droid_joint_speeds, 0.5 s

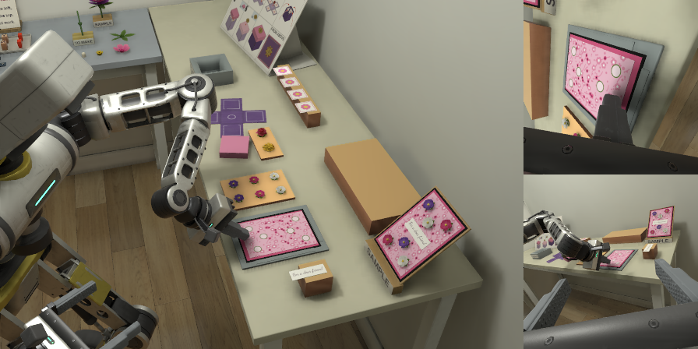R joints 6 19 37 139 -77 88 -25, 334 -200 180, 48 87 -7, 87 -49 -2, 110. L joints 98 29 -108 120 -131 98 31, 472 148 31, 64 35 -69, -60 -33 -73, 0. Torso joints 287. Base. Camera 692 -668 929, -16 74 -65, 98 21 0

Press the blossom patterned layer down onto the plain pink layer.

[0.00, 0.00, 0.00, 0.00, 0.00, 0.00, 0.00, 0.00, -0.03, 0.08, -0.03, -0.17, -0.06, -0.18, -0.16, 1.00, 0.000, 0.000, 0.000, 0.000]
